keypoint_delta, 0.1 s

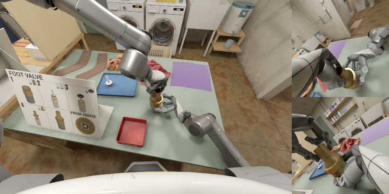R 57 515 339, -92 31 22, 23 0 97, 56, tips 13 18 134, 26 90 138, 7 92 135, -11 46 61. L 55 431 344, 1 100 0, -79 1 -61, 18, tips 15 -26 134, 17 -73 135, 7 -47 79, -11 -44 70. Camera 592, 0 80 59, 100 0 0

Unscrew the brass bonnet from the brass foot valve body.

R500499500504501514497501485t497544485i500492500m500468491r500499500 L500500500513499509486500492t505455480i507542478m500500498r500500498
